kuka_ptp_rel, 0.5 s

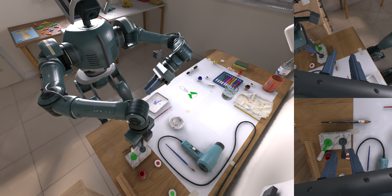R joints 91 17 -82 55 -93 97 -151, 600 -127 144, 0 2 -100, -17 99 2, 28. L joints 86 32 -67 84 122 -77 107, 482 14 259, -17 -74 -65, -84 46 -30, 31. Torso joints 269. Base. Camera 788 -262 674, -50 44 -75, 66 75 0

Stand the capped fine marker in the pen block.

R: PTP_REL {A1 2.33, A2 12.19, A3 3.92, A4 28.90, A5 4.93, A6 4.69, A7 17.35}
L: PTP_REL {A1 -0.02, A2 -0.01, A3 0.00, A4 -0.07, A5 0.02, A6 -0.03, A7 -0.06}
